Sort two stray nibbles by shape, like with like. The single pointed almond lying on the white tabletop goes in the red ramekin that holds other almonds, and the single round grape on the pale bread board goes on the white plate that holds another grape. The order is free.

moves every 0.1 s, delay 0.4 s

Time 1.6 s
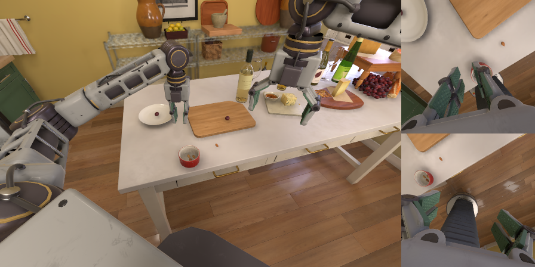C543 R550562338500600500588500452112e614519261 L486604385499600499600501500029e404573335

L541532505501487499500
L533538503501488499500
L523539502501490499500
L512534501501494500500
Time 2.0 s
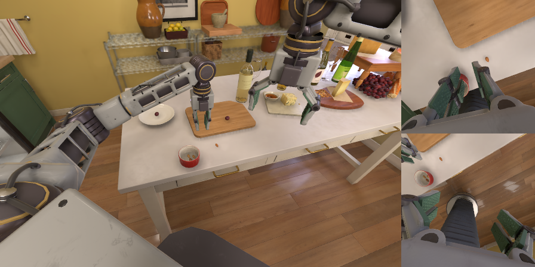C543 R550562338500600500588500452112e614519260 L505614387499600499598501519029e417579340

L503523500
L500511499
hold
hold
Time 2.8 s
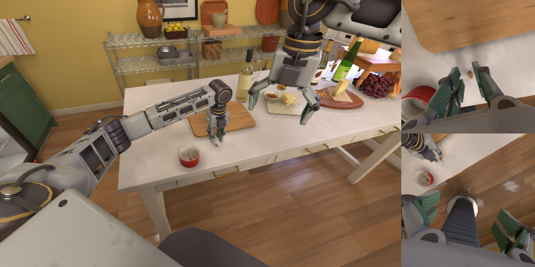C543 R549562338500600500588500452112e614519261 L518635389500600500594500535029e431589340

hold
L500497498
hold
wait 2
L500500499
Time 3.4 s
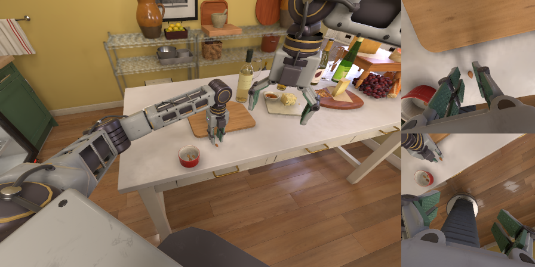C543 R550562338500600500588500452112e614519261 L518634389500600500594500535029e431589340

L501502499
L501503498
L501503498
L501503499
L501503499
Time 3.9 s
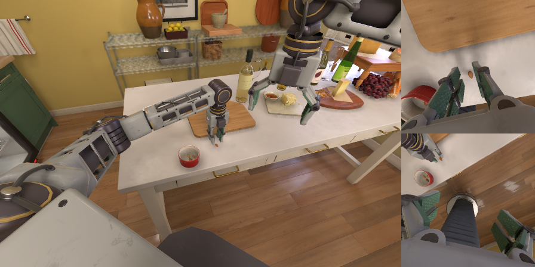C543 R550562338500600500588500452112e614519261 L518635389500600500594500535029e431589340

L500503498
L500504498
L500504499
L500503499e502498501
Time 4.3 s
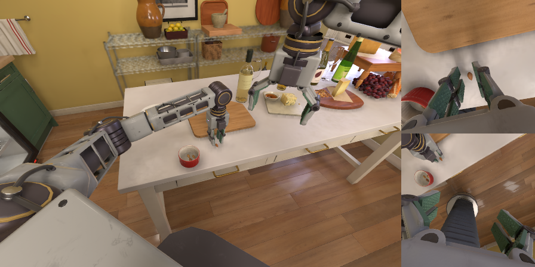C543 R550562338500600500588500452112e614519261 L518637389500600500594500535029e431589340

L500503498
L500503499
L500504498
L501503498
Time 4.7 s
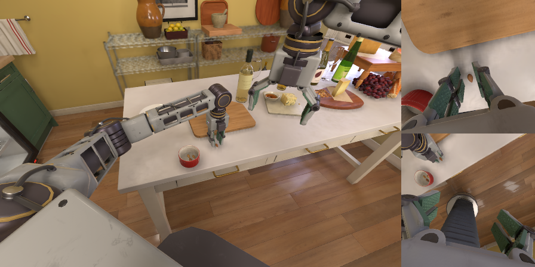C543 R550562338500600500588500452112e614519261 L518640389500600500594500535029e431590340

L501503498
L500503499
L500498499
hold
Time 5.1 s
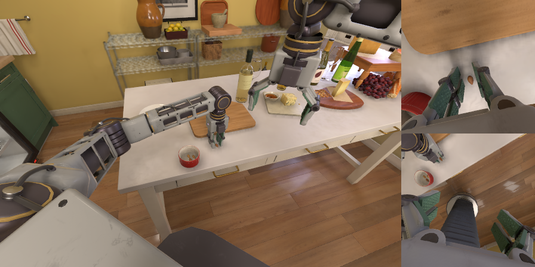C543 R550562338500600500588500452112e614519261 L518642389500600500594500535029e431590339

hold
hold
hold
L500498498
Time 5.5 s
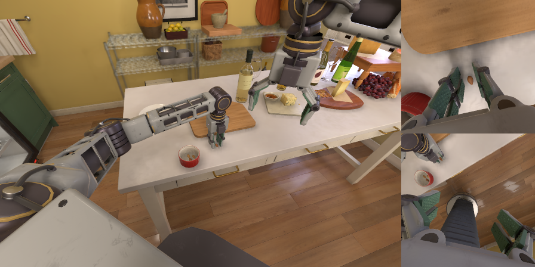C543 R550562338500600500588500452112e614519261 L518642389500600500594500535029e431590340

hold
hold
L500498499500500500480
hold
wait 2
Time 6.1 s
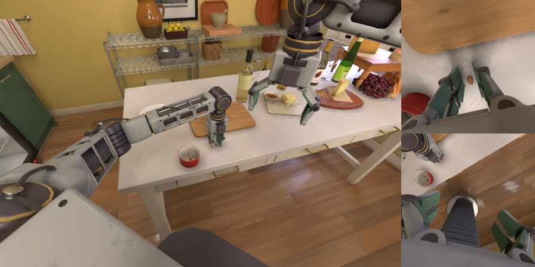C543 R550562338500600500588500452112e614519261 L518642389500600500594500535029e431590339

hold
L500498498500500500497
hold
hold
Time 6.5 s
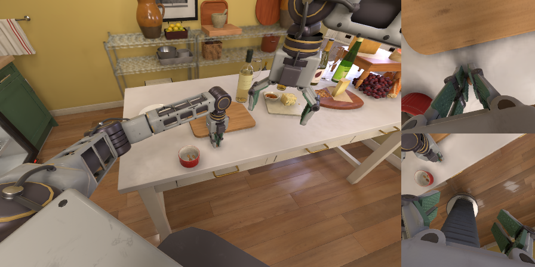C543 R550562338500600500588500452112e614519261 L518642389500600500594500535011e431590339

L500489498
L499477498
L495465494
L489460489
L478465481
L468476473500500500500
L462487468
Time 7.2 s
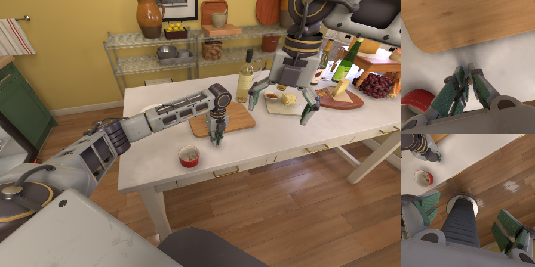C543 R550562338500600499588500452112e614519260 L518638389500600500594500535011e430589340

L461494467e457490485
L462500467
L465504470
L475509478
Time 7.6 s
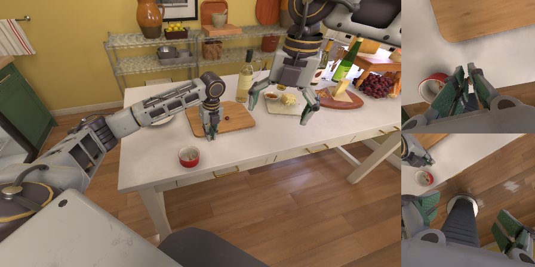C543 R549562338500600500588500452112e614519261 L507623380500600501594499535011e415585337

L486511487
L495508493
L499502497500500500500
hold
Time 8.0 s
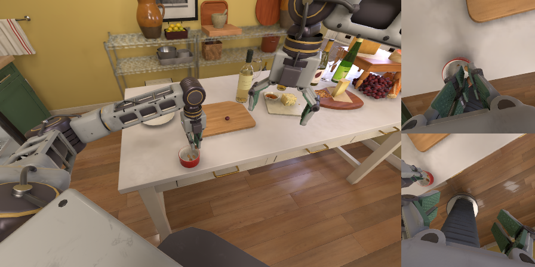C543 R550562338500600500588500452112e614519261 L493624368500600501594499535011e401581331

hold
L500506498
L500513499
L500516499
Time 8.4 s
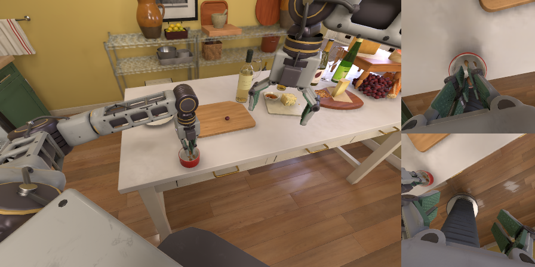C543 R550562338500600499588500452112e614519261 L489627365500600501594499535011e396579328

L500514499
L500512499
L500508499500500500507
L501503498
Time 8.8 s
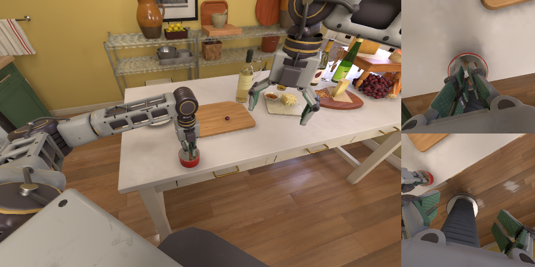C543 R550562338500600500588500452112e614519261 L489631365500600500594500535011e396580328

hold
hold
L500498499
hold
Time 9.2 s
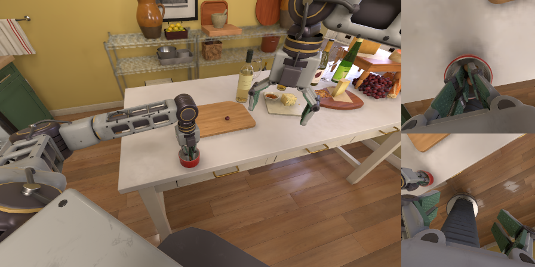C543 R550562338500600500588500452112e614519261 L489637365500600500594500535016e396582327

hold
hold
L500489499
L500479499
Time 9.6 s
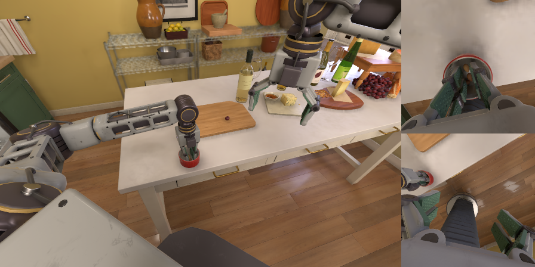C543 R550562338500600500588500452112e614519261 L489637365500600500594500535018e396582327

L501471499
L503469501500500500524
L512473513501500500500
L523480526501500501500
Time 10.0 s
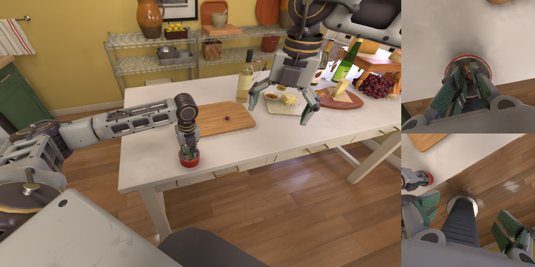C543 R550562338500600500588500452112e614519261 L489634365500600500594500535018e396581327

L530489535501500501500
L533496539502500501500e544507521
L533499539e545504519
L532498538503500501500e545501517
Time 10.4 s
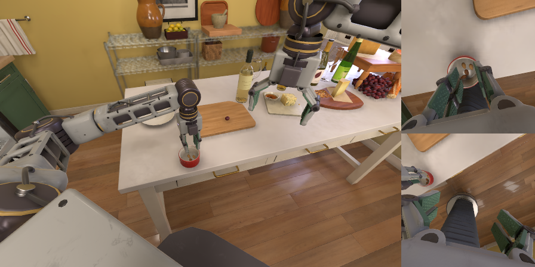C543 R550562338500600500588500452112e614519261 L494622372500600501594499535042e403582332

L532498538e546498515
L532498538503500500500
L532498538503500500500
L532498537504500500500
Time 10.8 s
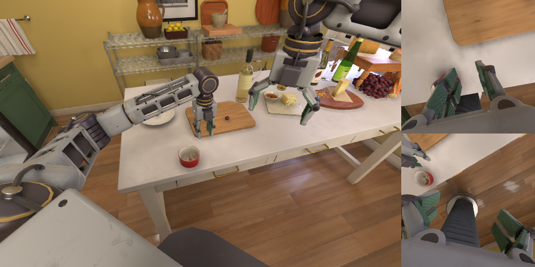C543 R550562338500600499588500452112e614519260 L508621389499600502594500535042e422583340

L529499534
L526499531503500500500
L523500528
L520503523503500500500
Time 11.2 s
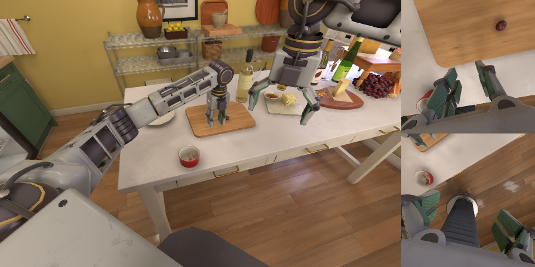C543 R550562338500600500588500452112e614519260 L520621404498600504594500535042e437581344

L517506520
L515508518
L511510514502500500500
L507515508
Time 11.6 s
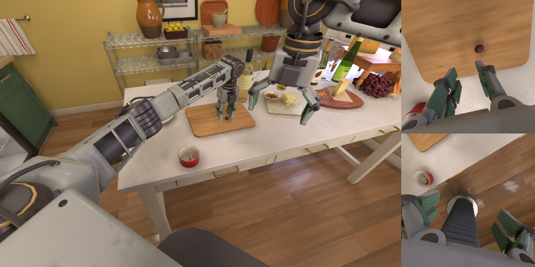C543 R549562337500600500588500452112e613519260 L532622419498600506594500535042e460575346

L503513504
hold
hold
L499499497501500500500
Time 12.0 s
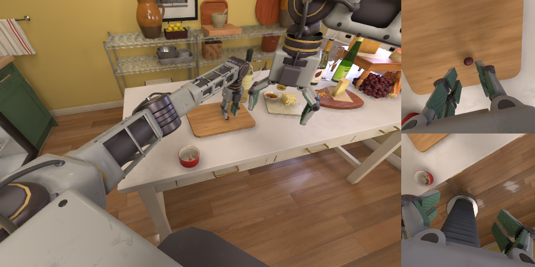C543 R549562337500600500588500452112e613519260 L537626425498600507594500535042e471571344

hold
L499504499
L499512502
L500515501
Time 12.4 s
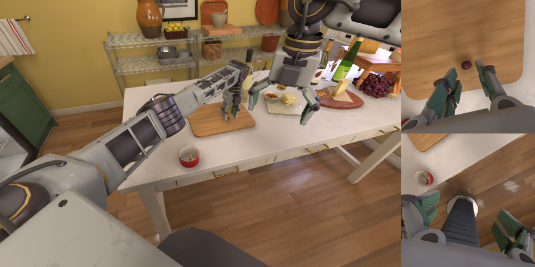C543 R549562337500600500588500452112e614519260 L537629426497600508594500535042e474571343

L500513499
L499508498
L498502497
hold
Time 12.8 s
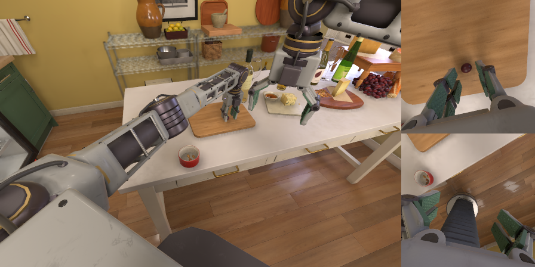C543 R549562337500600500588500452112e614519260 L537633427497600508594500535042e476571342

L499498496500500500476
L499498496
hold
hold
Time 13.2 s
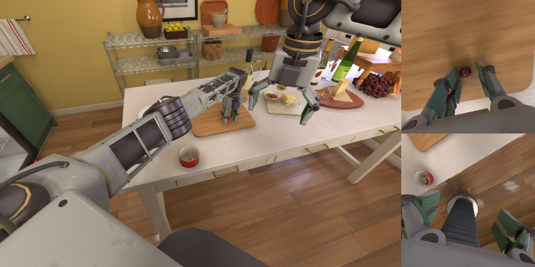C543 R549562337500600500588500452112e613519260 L538636428497600508594500535042e479571341

hold
hold
L498498496501500500496
hold
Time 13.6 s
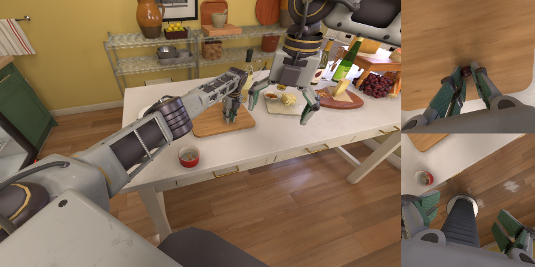C543 R549562337500600500588500452112e613519260 L538637428497600508594500535021e480571341

L498491496500500500500
L498481497
L490476497
L477477497499500500500e474498508
L465482499
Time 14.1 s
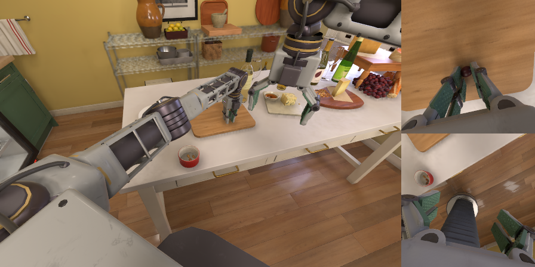C543 R549562337500600500588500452112e613519260 L538636428497600509594500535021e478572342

L455490500498500499500
L448498500498500499500
L445501501498500499500
L446501501
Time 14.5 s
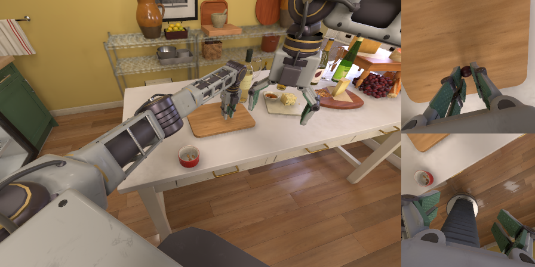C543 R549562337499600500588500452112e613519260 L533629428497600509594500535021e470572344

L446500500498500500500
L446500500498500500500e465500497
L446500500498500500500e467498496
L446500501498500499500e470498495
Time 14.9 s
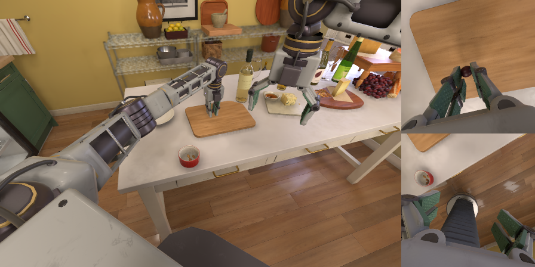C543 R549562337500600500588500452112e614519260 L510627429499600507594499535021e444577346

L446500501498500499500
L446500501498500500500
L447501500
L447501501499499500500
